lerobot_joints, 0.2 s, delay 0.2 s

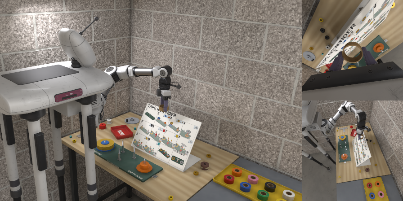R joints -33 114 73 105 63 99 -44, 640 -188 302, 1 0 -100, -55 -83 0, 55. Torso joints 637. Base. Camera -660 -1250 996, 69 62 -36, 68 -73 3
{"j1.pos": -33.2, "j2.pos": 113.7, "j3.pos": 72.9, "j4.pos": 104.7, "j5.pos": 62.8, "j6.pos": 98.8, "j7.pos": -43.7, "grip.pos": 50, "t1.pos": 637.2, "forward.pos": 0.0, "left.pos": 0.0, "turn_left.pos": 0.0}

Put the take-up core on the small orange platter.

{"j1.pos": -30.8, "j2.pos": 112.1, "j3.pos": 71.8, "j4.pos": 119.9, "j5.pos": 61.9, "j6.pos": 93.4, "j7.pos": -59.0, "grip.pos": 47, "t1.pos": 636.8, "forward.pos": -0.1, "left.pos": -0.1, "turn_left.pos": 0.0}
